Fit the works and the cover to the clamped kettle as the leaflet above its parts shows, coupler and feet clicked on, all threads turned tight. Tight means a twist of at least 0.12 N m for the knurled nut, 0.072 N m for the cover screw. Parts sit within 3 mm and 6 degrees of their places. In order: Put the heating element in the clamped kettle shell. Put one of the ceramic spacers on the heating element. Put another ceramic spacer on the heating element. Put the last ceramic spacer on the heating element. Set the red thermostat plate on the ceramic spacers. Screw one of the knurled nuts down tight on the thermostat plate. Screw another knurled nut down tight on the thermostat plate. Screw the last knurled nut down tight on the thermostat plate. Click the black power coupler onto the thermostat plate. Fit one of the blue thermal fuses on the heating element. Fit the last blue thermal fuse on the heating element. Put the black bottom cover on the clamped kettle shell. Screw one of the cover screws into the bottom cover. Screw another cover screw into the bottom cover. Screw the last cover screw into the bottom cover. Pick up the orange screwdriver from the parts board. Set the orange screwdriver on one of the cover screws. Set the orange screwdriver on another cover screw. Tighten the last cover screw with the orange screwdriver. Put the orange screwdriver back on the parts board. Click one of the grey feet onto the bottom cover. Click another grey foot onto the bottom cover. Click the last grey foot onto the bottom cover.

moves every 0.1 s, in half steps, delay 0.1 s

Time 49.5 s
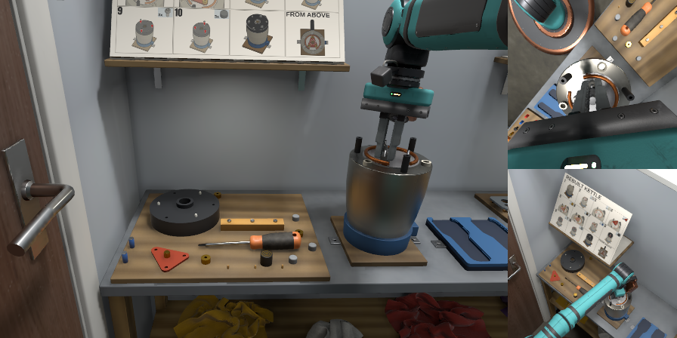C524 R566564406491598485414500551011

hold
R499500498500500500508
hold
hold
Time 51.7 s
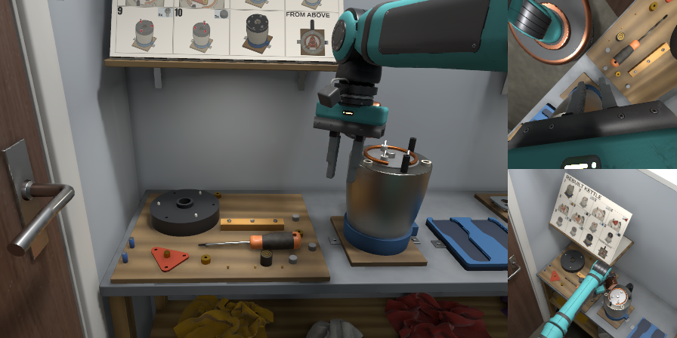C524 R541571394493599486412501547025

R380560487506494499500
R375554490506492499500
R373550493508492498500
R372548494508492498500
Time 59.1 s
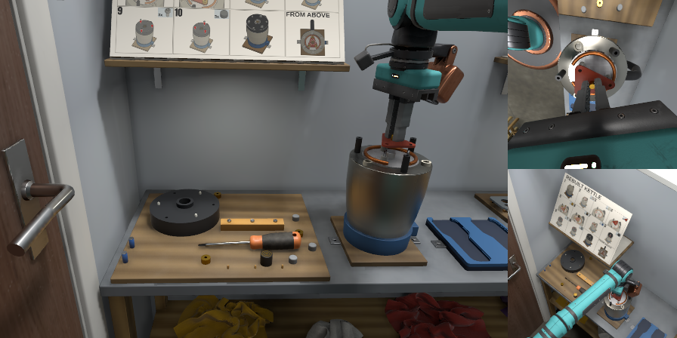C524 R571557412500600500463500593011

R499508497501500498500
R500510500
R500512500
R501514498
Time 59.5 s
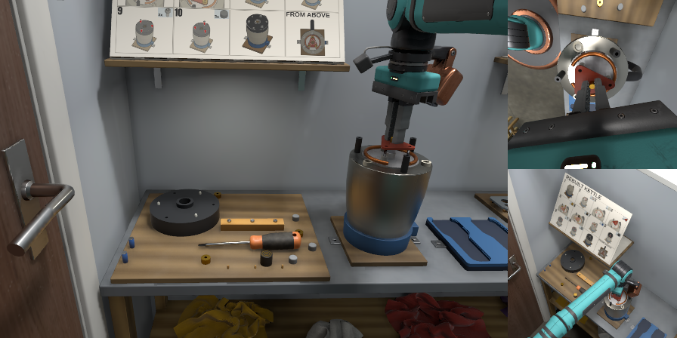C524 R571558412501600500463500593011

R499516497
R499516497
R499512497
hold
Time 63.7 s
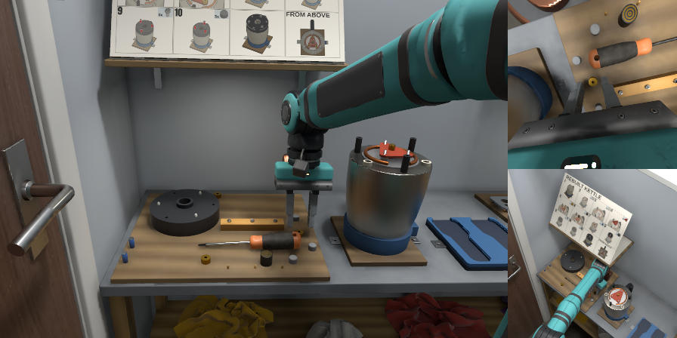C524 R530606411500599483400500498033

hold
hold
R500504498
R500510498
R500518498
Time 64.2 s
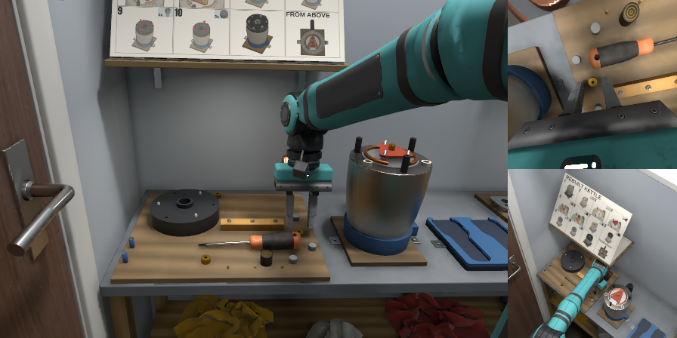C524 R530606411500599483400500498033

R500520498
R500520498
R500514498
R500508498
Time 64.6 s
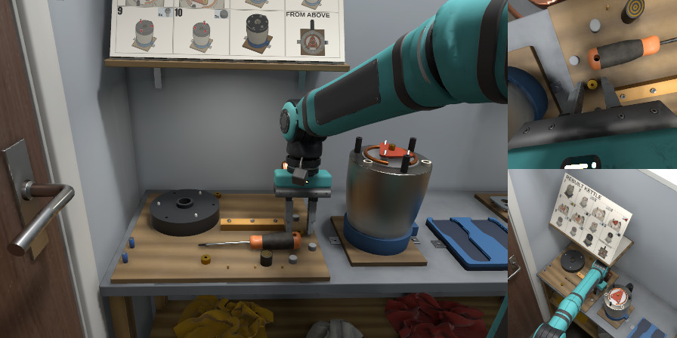C524 R530610411500598483400500498033

hold
hold
R502498498500500500476
hold
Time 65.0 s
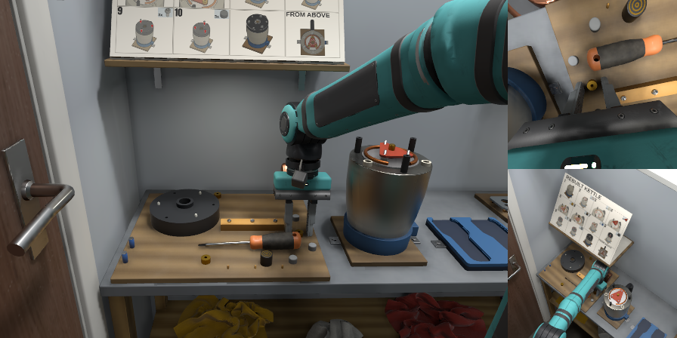C524 R530611411500599483400500498031

hold
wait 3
R500490498
R500480498
R504462492504498500500
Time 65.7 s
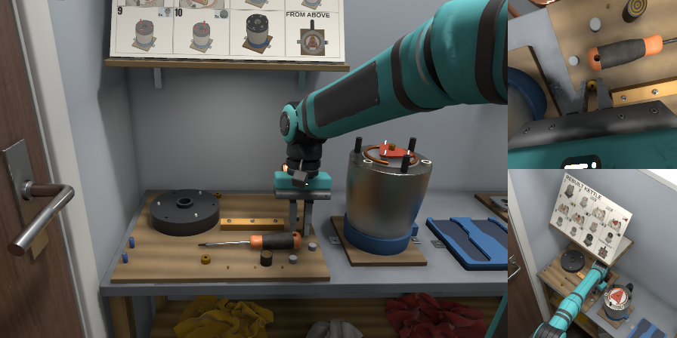C524 R530610411500598483400500498016

R508446484510498498500
R515436464514494498500
R520430449518492499500
R525420433518488499500
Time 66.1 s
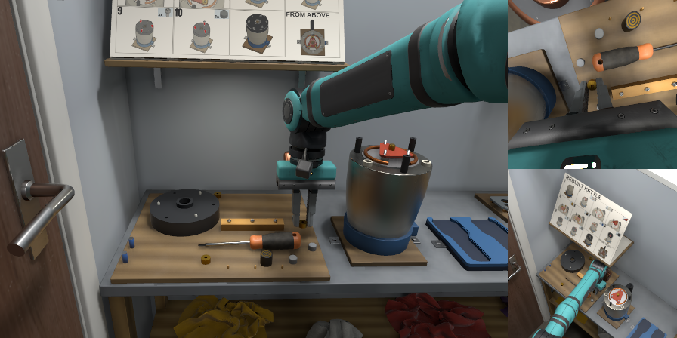C524 R532602408501599488400501496016

R532406430516488499500
R545398431512488501500
R558396439508488503500
R572396449504488502500
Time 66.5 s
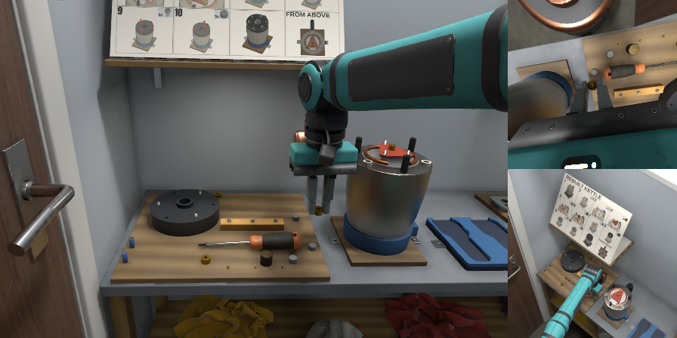C524 R537587397502600497401501489016

R581396460503488504500
R587398470501490504500
R588402482501490504500
R582412496499490504500
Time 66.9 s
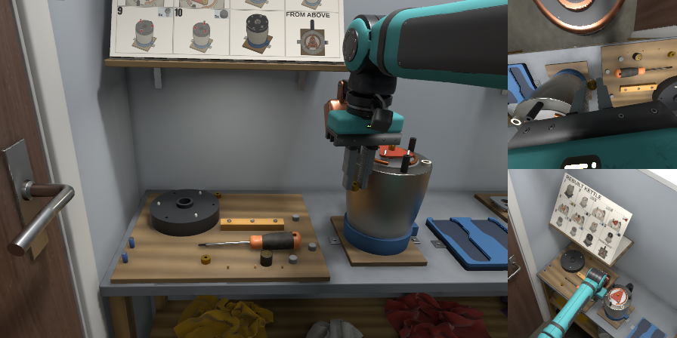C524 R551570391499600499402498482016

R571422513498490502500
R559438532494488499500
R546450551491488496500
R539462577487486495500
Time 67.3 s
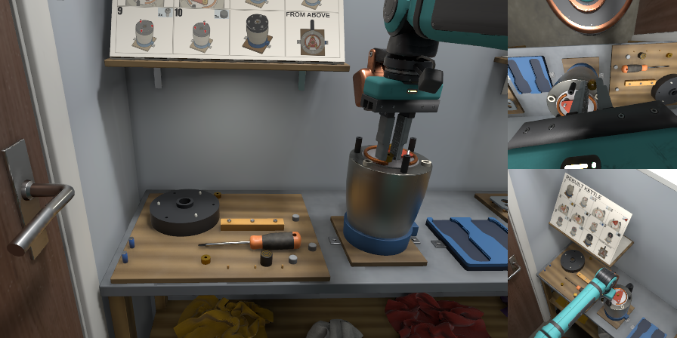C524 R562558393497600498403497476016

R533472595485486492500
R529486607484486491500
R525498604484486491500
R520508588488488492500
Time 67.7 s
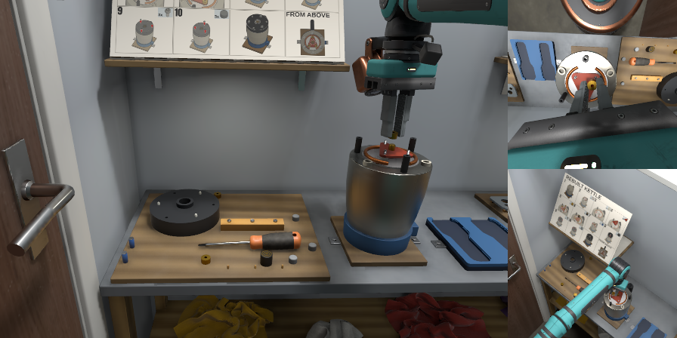C524 R568553409502599489405498469016

R515514568490490492500
R508518541
R505520521
R502514505
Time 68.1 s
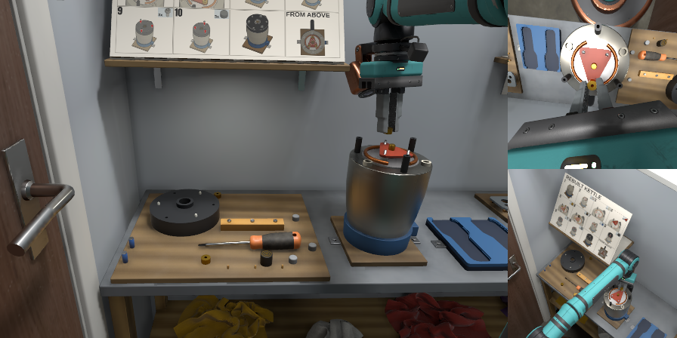C524 R570556420506598483407500464016

hold
hold
hold
R499502497
R499506497
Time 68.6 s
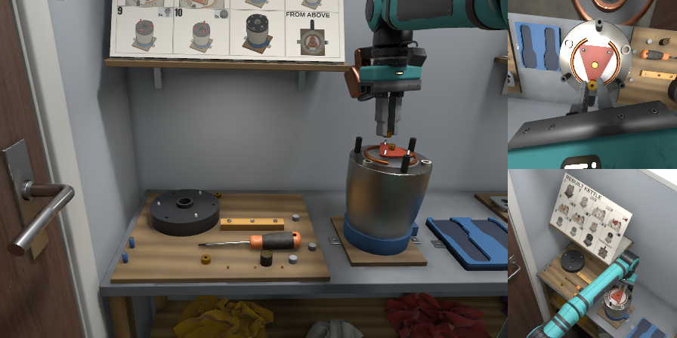C524 R571558420506598484407500464016

R499510497
R501510496
R501512496
R501512498
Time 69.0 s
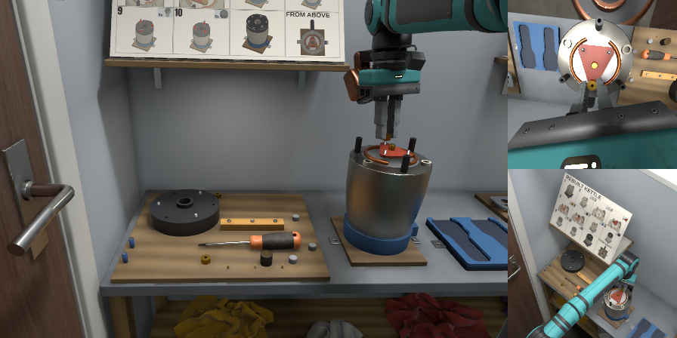C524 R571559420506598484407500464016

hold
hold
hold
R500500500500546500500
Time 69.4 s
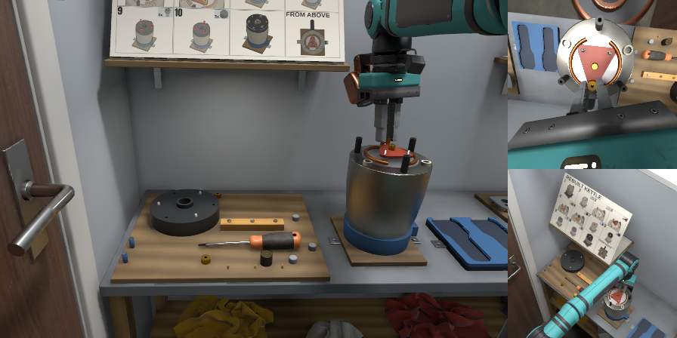C524 R571561420506598484407500464016

R500500500502590501500
R500500500502628501500
R500500500500640500500
R500500500500642500500
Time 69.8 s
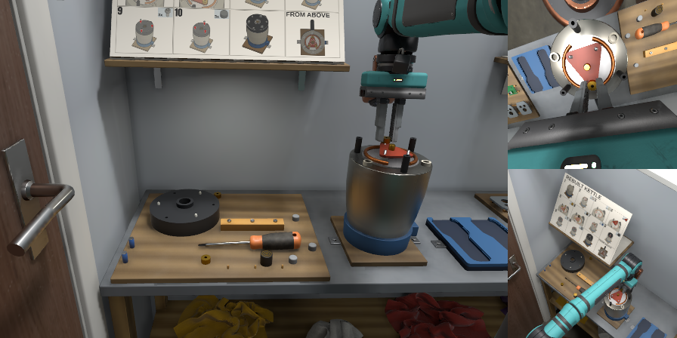C524 R570561420498598483401500512016

R500500500500644500500
R500500500501644497500
R500500500499644498500
R501500499499642499500
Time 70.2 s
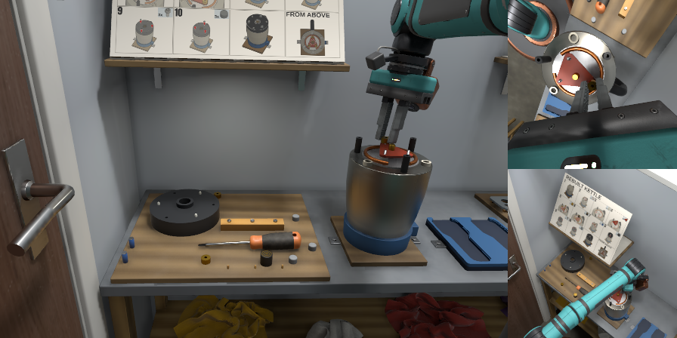C524 R570561420486598490441500581016

R501500498500642500500
R501500498500640500500
R502500498498638500500
R502500498498634500500
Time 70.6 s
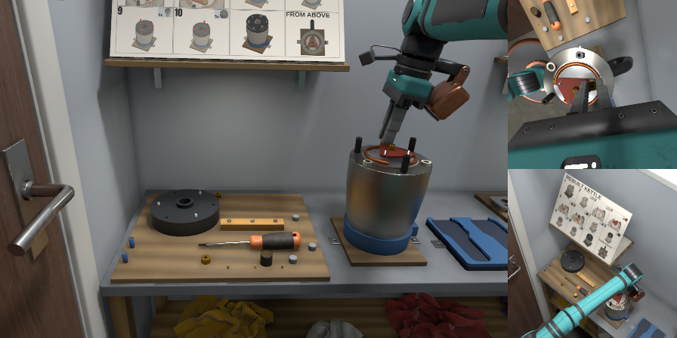C524 R570561420483598504518499598016

R501500498498632501500
R501500497500630500500
R500500497500630500500
R500500497500614500500
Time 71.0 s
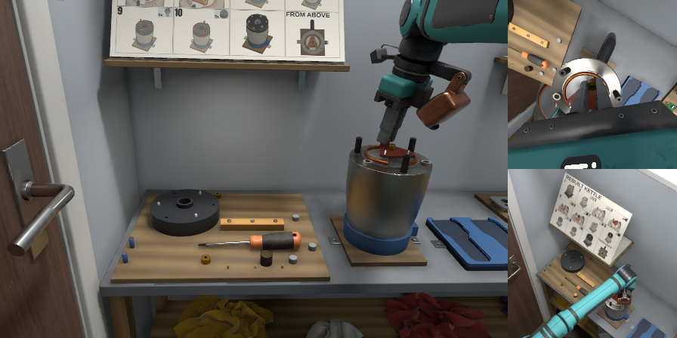C524 R570561421490598515581500558016

R502500497499584502500
R501500496499552502510
R501500496500524500507
hold
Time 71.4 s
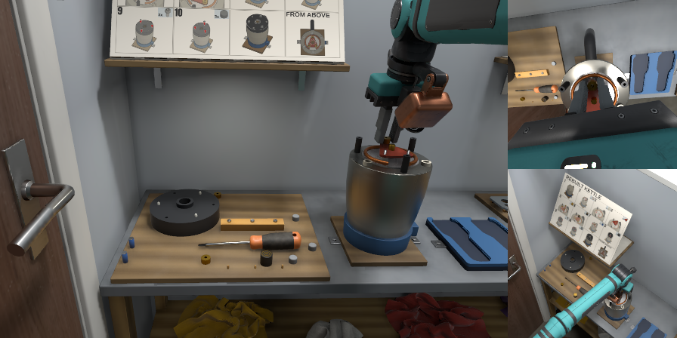C524 R571561421497598518599500515025

hold
R498498498498478500500
R500498498498440500500
R500498498500402500500
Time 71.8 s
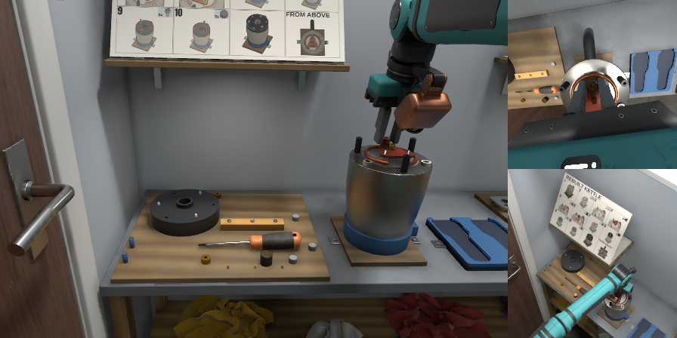C524 R570561420497599517598500518023

R500498498500380500500
R499498497500372500500
R498498499500370500500
R499498499500368500500
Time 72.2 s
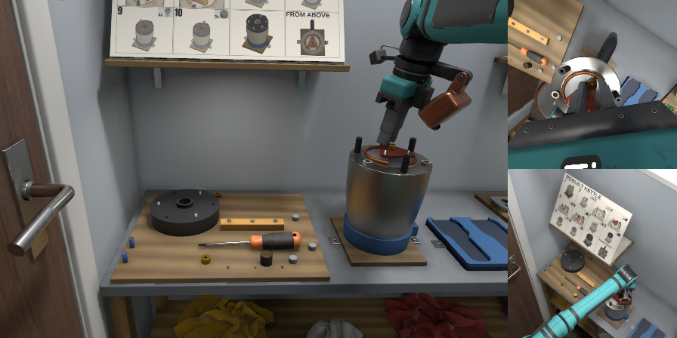C524 R571561420487599511566500575023

R500498497500368500500
R501500497500368500500
R500498498500370500500
R500498498500370500500
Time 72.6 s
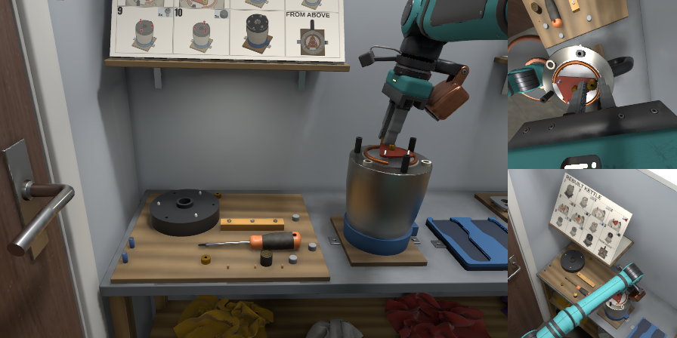C524 R571561420483599499496500600023

R498498498500368500500
R499498497500368500500
R499498497500368500500
R500498497499370502500
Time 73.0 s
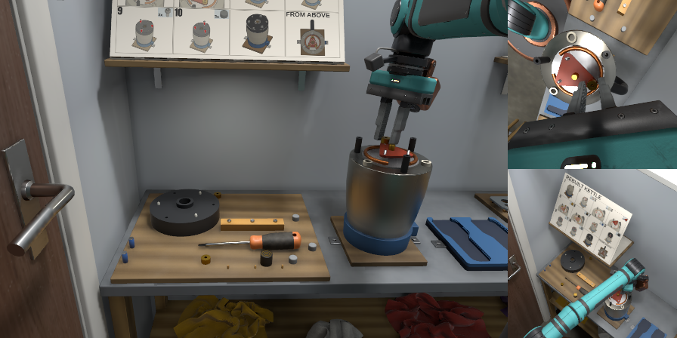C524 R570561420488599488428500570023

R500498497498370501500
R501498497500378500500
R500498500500394500500
R500498498500422500485
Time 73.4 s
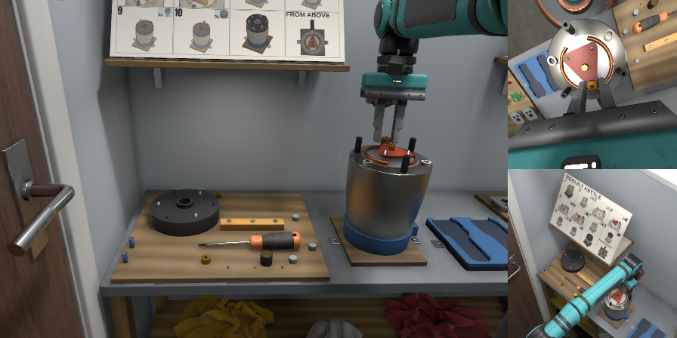C524 R571561420500598483400500504023

R500498498500456500500
R500498498
hold
R500498498500520500500
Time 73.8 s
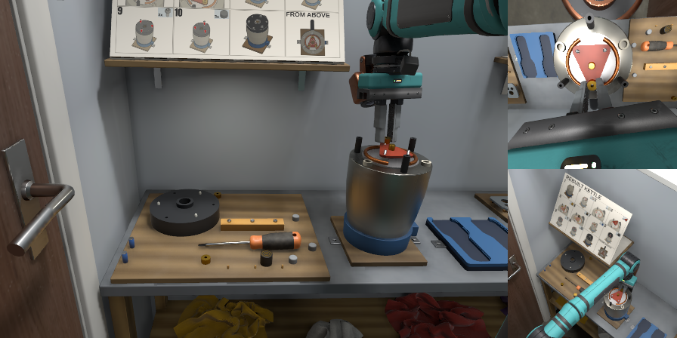C524 R571561420504598483403500477016

R500498498500562500500
R500498498500602500500
R500498498500626500500
R500498498500632500500
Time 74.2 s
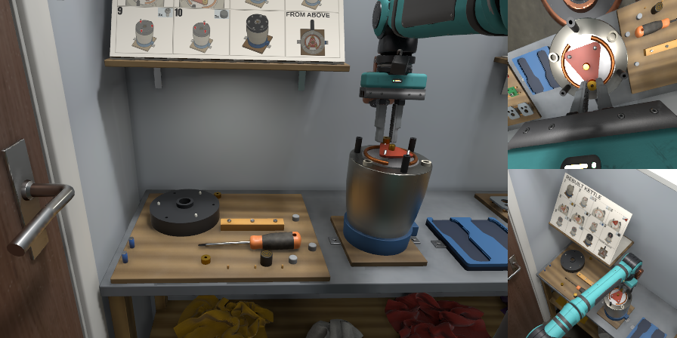C524 R571561420498598483401500513016

R500498498500634500500
R499498498500636500500
R500498497500636500500
R500498497501636499500
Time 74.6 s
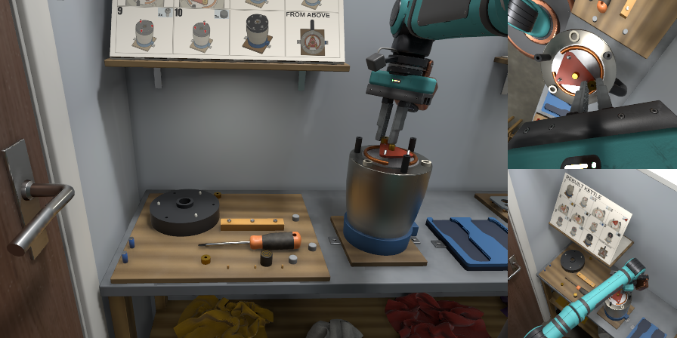C524 R571561420486598489439500579016

R499498497500636500500
R501498498500636500500
R500498498500634500500
R500498498500634500500
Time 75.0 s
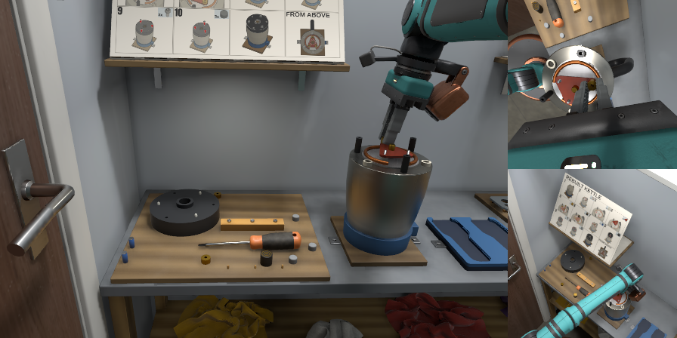C524 R571561420483598503513500599016

R500498498500632500500
R499498498500630500500
R499498498500630500500
R500498497500620500500
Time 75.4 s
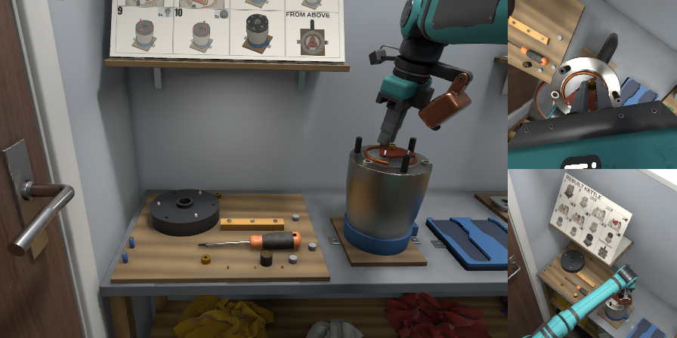C524 R571561420489598514578500563016

R499498497500594500500
R501498498500562500500
hold
R500498498500512500500
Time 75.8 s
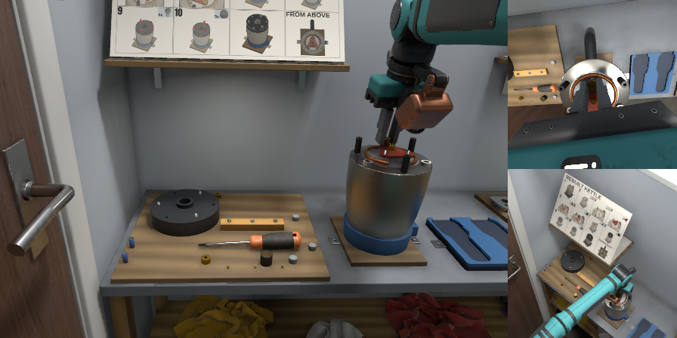C524 R571561420498598517599500516016

hold
hold
R500498498500500500510
R500498498500500500507
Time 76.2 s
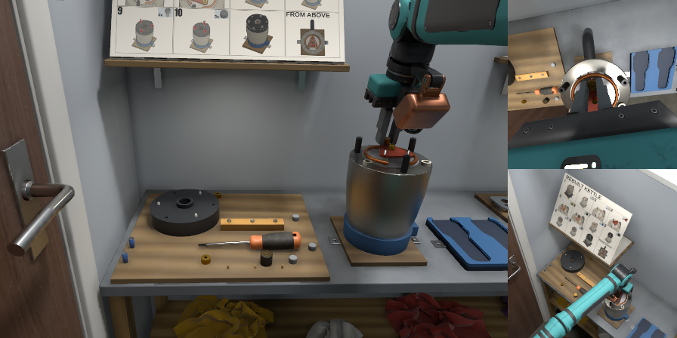C524 R571561420498598517599500513016

hold
hold
R500496498500498500500
R500498498500470500500
R500498498500432500500
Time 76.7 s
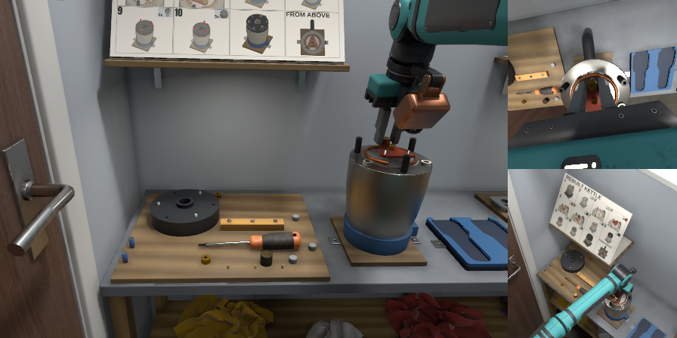C524 R571561420498598517599500513023

R498500498500396500500
R499498498500378500500
R499498497500370500500
R500498500500368500500
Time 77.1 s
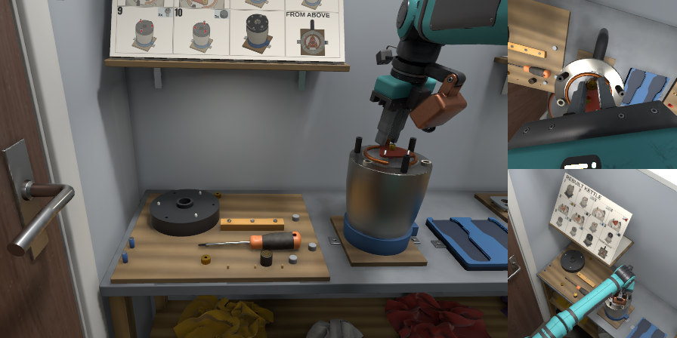C524 R571561420490599514582500557023

R499498499500368500500
R499498498500370500500
R499498498500370500500
R502498498500368500500
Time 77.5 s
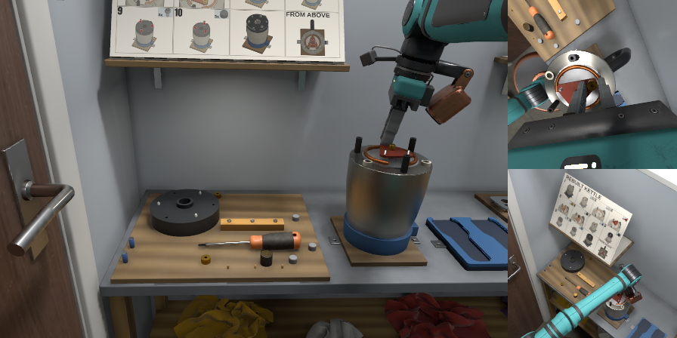C524 R570561420483599503521500598023

R500498498500368500500
R500498498500368500500
R499496497500370500500
R499498497500370500500
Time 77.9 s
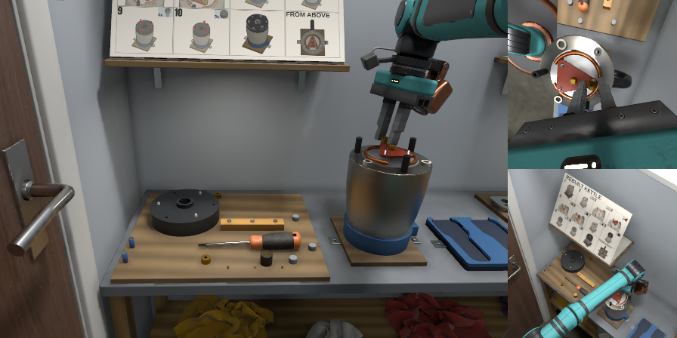C524 R571561420485599491448500585023

R500498497500368500500
R500498497500368500500
R501498497500380500500
R499498498500400500486
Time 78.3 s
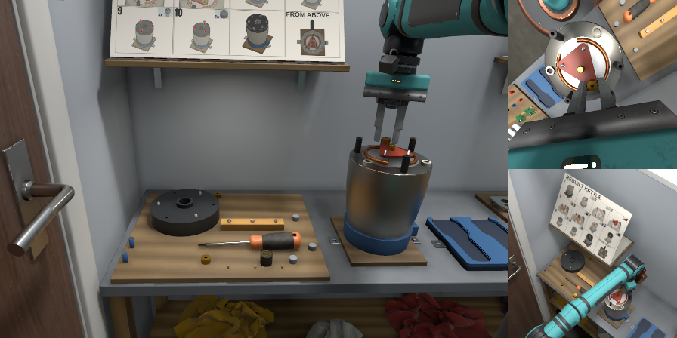C524 R571561420496599483403500526023

R500498498500432500500
R500498498500462500500
hold
hold
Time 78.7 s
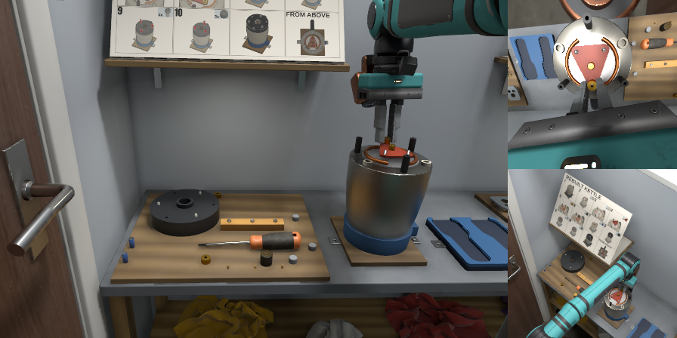C524 R571561420504599483402500479016

R500498498500528500500
R500498498500570500500
R500498498500608500500
R500498498500628500500
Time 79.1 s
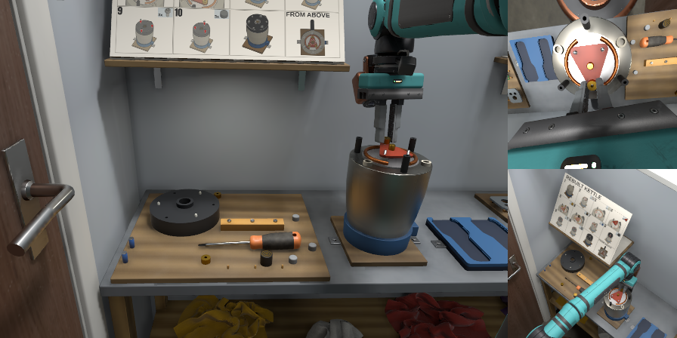C524 R571561420502599483400500490016

R500498498500634500500
R499498498500636500500
R499498498500636500500
R500498497500636500500
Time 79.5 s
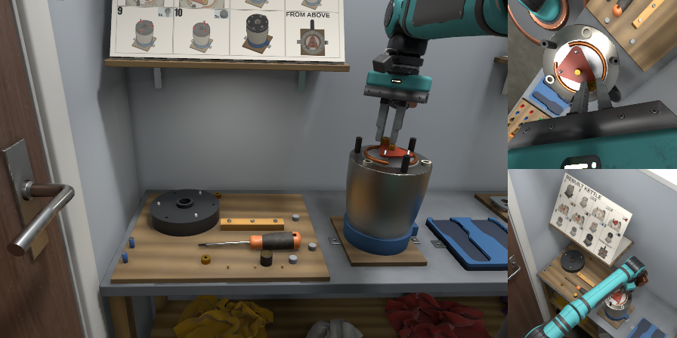C524 R570561420489598486421500561016

R500498497500636500500
R501498498500636500500
R501498498500636500500
R500498498500636500500
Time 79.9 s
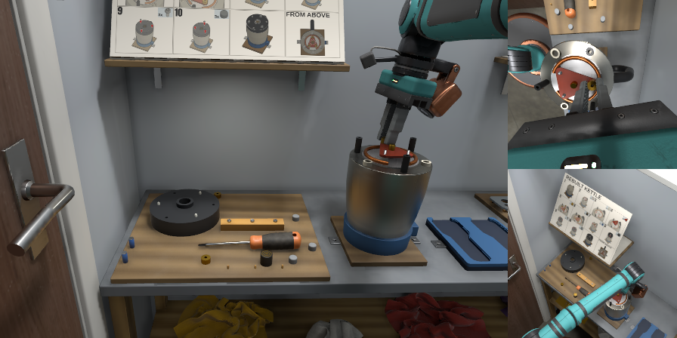C524 R570561420483598498487500599016

R500498498500634500500
R499498498500632500500
R501498497500630500500
R500498497500628500500
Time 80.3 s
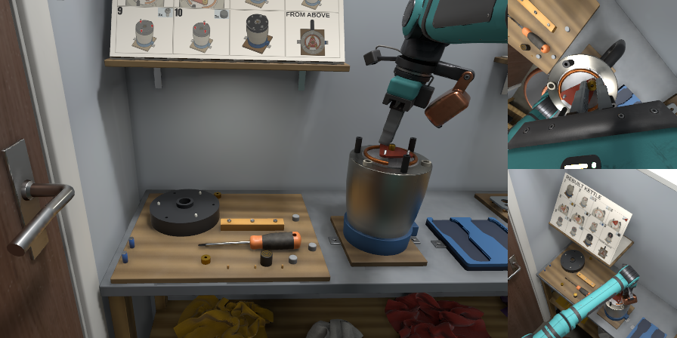C524 R570561420486598511561500580016

R500498497500616500500
R499498497500588500500
R501498498500554500510
R500498498500526500507
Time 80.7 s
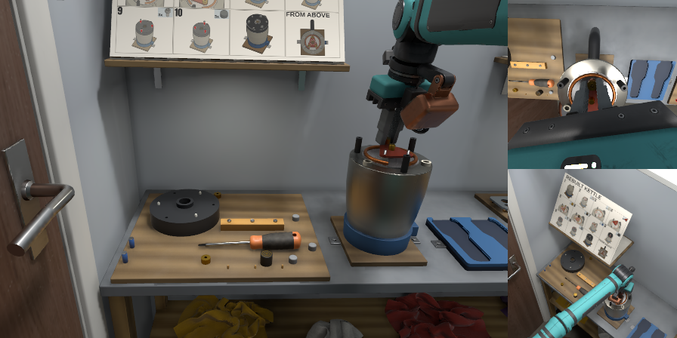C524 R571561420496598517597500524016

hold
hold
R498498498500482500500
R498498498500444500500
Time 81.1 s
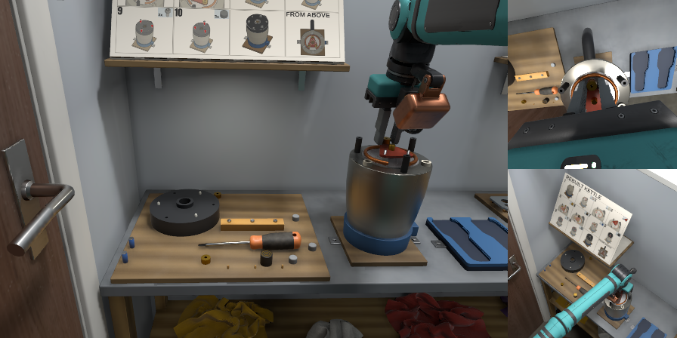C524 R571561420498598517599500513023

R500498498500406500500
R500498498500380500500
R501498498500372500500
R498498499500370500500
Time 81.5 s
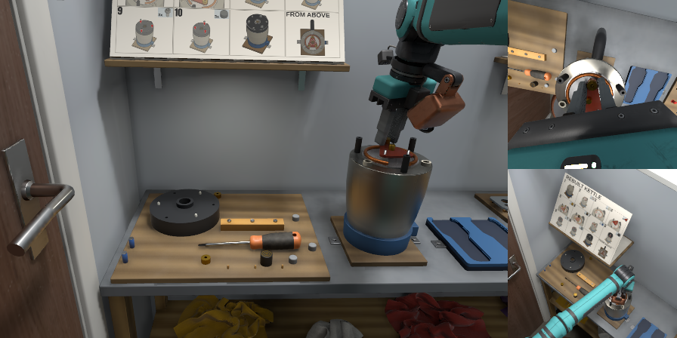C524 R571561420491599515585500552023

R499498499500368500500
R500498497500368500500
R499498498500368500500
R499498498500368500500
